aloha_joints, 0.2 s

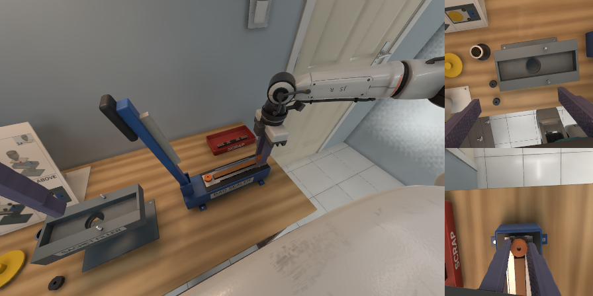R joints 111 64 -119 115 -86 77 150, 406 -305 94, 0 0 -100, -98 20 0, 27. L joints 117 61 -88 122 115 -104 65, 340 250 271, 0 0 -100, 0 -100 0, 128. Torso joints 330. Base. Head -24 47. Camera 143 -32 518, 62 -28 -73, -41 -91 0
[2.033, 1.067, -1.535, 2.135, 2.005, -1.815, 1.127, 1.00, 1.932, 1.112, -2.076, 2.004, -1.499, 1.341, 2.611, 0.21, 0.330, 0.000, 0.000, 0.000, -0.418, 0.822]

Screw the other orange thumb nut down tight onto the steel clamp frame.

[2.034, 1.065, -1.534, 2.132, 2.007, -1.817, 1.127, 1.00, 1.960, 1.104, -2.110, 2.000, -1.489, 1.327, 2.877, 0.33, 0.329, 0.000, 0.000, 0.000, -0.420, 0.820]
